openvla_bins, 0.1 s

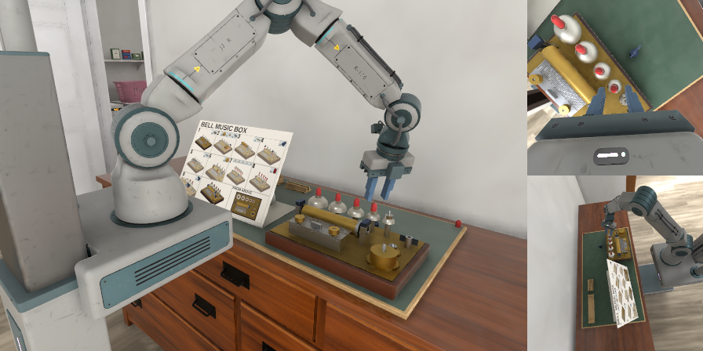R 287 49 833, -6 83 56, 97 -8 22, 36. Base. Camera 462, 0 -95 -31

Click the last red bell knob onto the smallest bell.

135 124 129 131 136 131 83 128 128 128
